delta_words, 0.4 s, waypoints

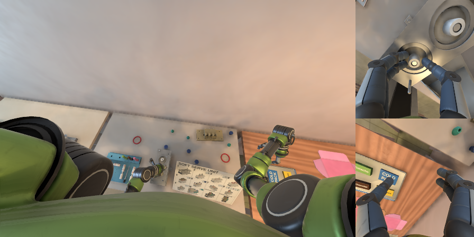R 603 825 200, 0 100 0, -35 0 94, 90, tips 0 -55 146, 12 53 147, -12 53 147. L -130 925 103, 0 100 1, 86 0 52, 27, tips 0 23 145, 12 -21 146, -12 -22 146. Base. Camera 1022, 0 86 51, 100 0 0

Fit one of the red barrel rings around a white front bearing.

R left 38 down 22 away 4 ccw 5t500500500i500500501m500500501 L left 1 up 23 away 2 tipnear 2 cw 4 tipleft 1 open 28t500517500i500481501m500483500 B500500500
